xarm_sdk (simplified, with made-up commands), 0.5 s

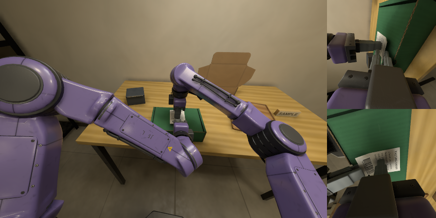R 536 6 89, 3 0 -100, 100 10 3, 0. L 474 1 98, 92 10 -38, -37 -4 -93, 13. Base. Head 9 40. Camera 133 13 461, 76 12 -64, 15 -99 0
right.set_servo_cartesian([536.3, 6.1, 88.5, 178.5, 0.0, 95.5])
right.set_gripper_position(0)
left.set_servo_cartesian([473.7, 1.1, 98.3, -112.1, 0.0, -83.9])
left.set_gripper_position(119)
base.move(0.0, 0.0, 0.0)
head.move(8.9, 39.9)

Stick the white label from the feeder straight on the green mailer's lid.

right.set_servo_cartesian([536.6, 6.5, 82.6, 178.9, 0.1, 95.5])
left.set_servo_cartesian([459.2, 58.9, 106.2, -124.2, 0.2, -84.0])
